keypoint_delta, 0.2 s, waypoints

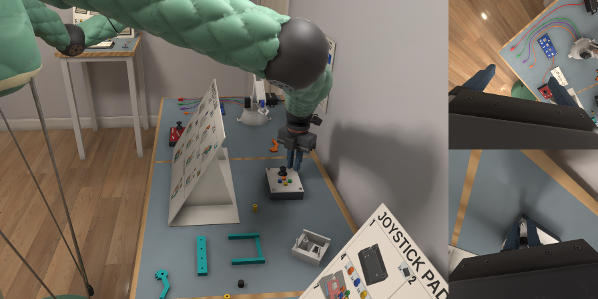R 222 656 1064, 0 100 0, 77 0 -64, 15. L -148 384 1672, 1 100 2, 70 1 -71, 110. Base. Camera 1503, 0 49 87, 100 0 0

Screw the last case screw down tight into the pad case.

R500500500499501499500501500 L500500500499500500499499500 B500500500
